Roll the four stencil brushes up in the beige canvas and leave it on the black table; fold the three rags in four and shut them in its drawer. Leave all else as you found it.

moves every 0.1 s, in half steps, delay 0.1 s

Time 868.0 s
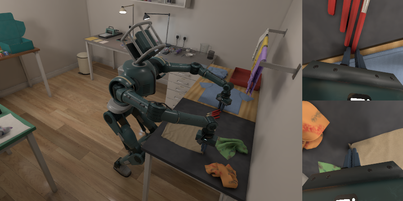C534 R592703427504600500413504550002e517630423 L654704535500600500450500586014e600638585

L479452485498490499500
L461460472500484500500
L446472461500480500500
L438484453500480500500
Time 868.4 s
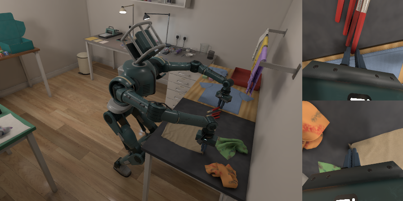C534 R592703427504600500413504550002e517630423 L649695530500600500442500582014e600634588

L435492450502482501500e500486490
L434494448500486503500e499488487
L434496448499486502500e501492486
L437498447500486500500e501494478
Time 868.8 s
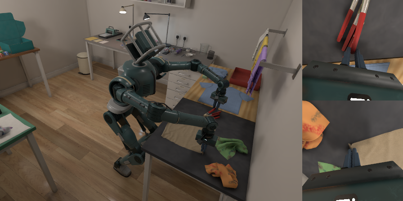C534 R592703427504600500413504550002e517630423 L633693518500600500431500573014e600631585

L438498446500486500500e501496471
L438498446500484500500e499492470
L439498444500484500500
L439498444500486500500
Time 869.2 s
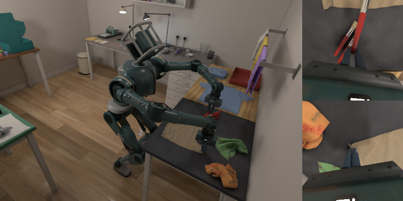C534 R592703427504600500413504550002e517630423 L621692507501600500424501565014e600630578

L442502444499488502500
L443502442499490502500
L444504440500490500500
L444506440500490500500e490498441
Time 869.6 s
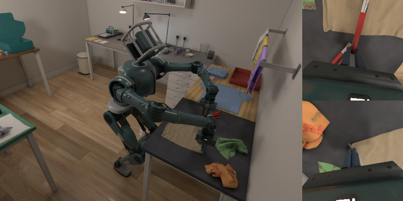C534 R592703427504600500413504550002e517630423 L608693494500600500419500558014e599630567

L446510439500490500500e487498439
L449516441500490500500e485502442
L461530452499492502500
L476540465499494502500
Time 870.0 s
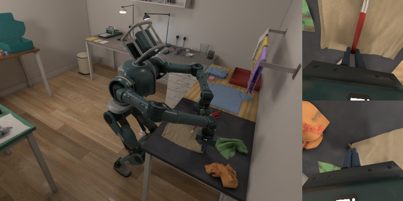C534 R592703427504600500413504550002e517630423 L597696481500600500415500552014e596631554

L488542482
L497534493
L500520500
hold
